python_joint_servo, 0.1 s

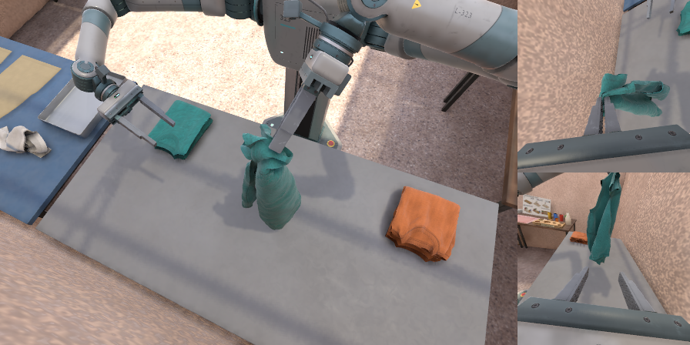R joints 99 73 -100 102 155 -53 -77, 585 -275 318, 17 90 -39, 98 -16 5, 72. L joints 126 39 -84 111 89 -79 -3, 623 105 549, 68 -25 -69, -73 -27 -63, 6. Torso joints 694. Base. Camera 855 193 979, -35 -21 -91, -39 92 -6
right.servo_j([1.736, 1.273, -1.746, 1.777, 2.699, -0.933, -1.349])
right.gripper.move(0.072)
left.servo_j([2.204, 0.673, -1.467, 1.929, 1.548, -1.376, -0.050])
left.gripper.move(0.006)
torso.move(0.694)
base.move(0.000, 0.000, 0.000)

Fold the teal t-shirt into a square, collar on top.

right.servo_j([1.737, 1.262, -1.746, 1.844, 2.669, -0.814, -1.280])
left.servo_j([2.209, 0.650, -1.487, 1.909, 1.511, -1.398, 0.010])
left.gripper.move(0.007)
